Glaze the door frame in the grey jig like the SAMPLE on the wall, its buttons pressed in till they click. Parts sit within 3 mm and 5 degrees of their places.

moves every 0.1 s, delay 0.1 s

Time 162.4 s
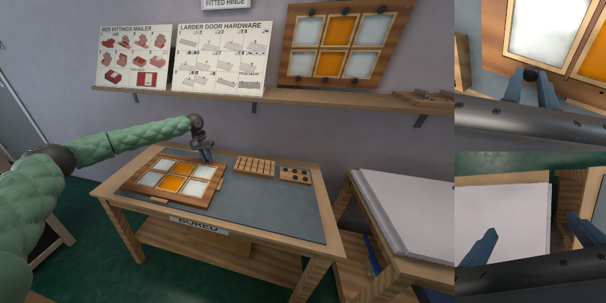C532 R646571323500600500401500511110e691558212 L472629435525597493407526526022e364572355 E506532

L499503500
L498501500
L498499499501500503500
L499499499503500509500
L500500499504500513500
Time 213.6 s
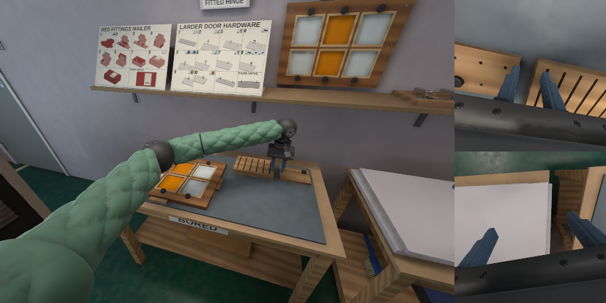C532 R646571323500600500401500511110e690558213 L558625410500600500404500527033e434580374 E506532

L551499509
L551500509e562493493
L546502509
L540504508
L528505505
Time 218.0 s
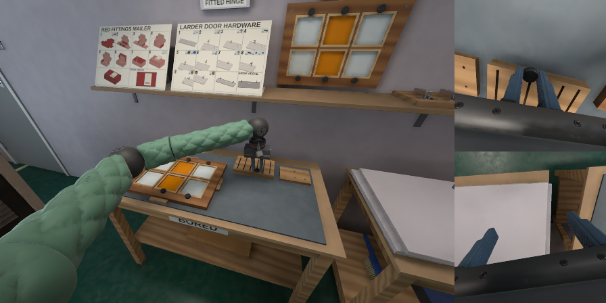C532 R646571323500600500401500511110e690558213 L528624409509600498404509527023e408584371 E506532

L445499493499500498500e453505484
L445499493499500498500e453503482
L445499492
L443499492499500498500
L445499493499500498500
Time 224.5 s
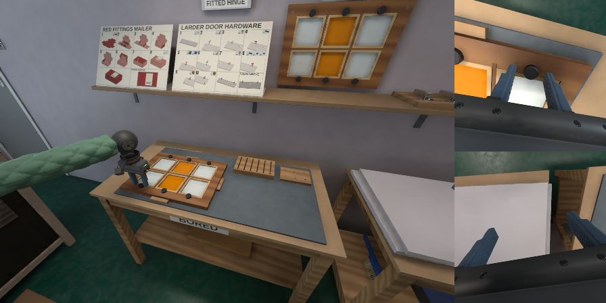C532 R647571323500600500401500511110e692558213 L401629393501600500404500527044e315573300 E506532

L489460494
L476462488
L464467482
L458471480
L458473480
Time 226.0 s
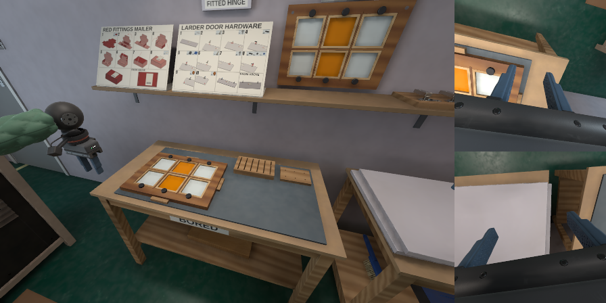C532 R647571323500600500401500511110e692558214 L371600380500600500404500527044e305558273 E506532

hold
hold
hold
hold
hold
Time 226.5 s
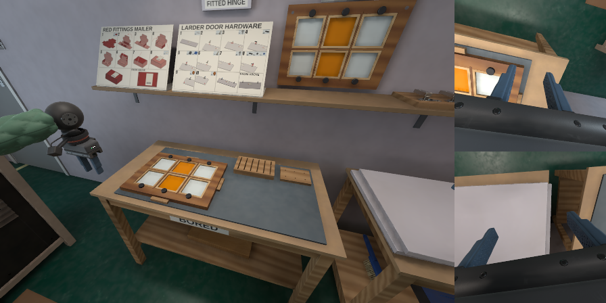C532 R647571323500600500401500511110e692558214 L371600380500600500404500527044e305558273 E506532

hold
hold
hold
hold
hold
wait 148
done
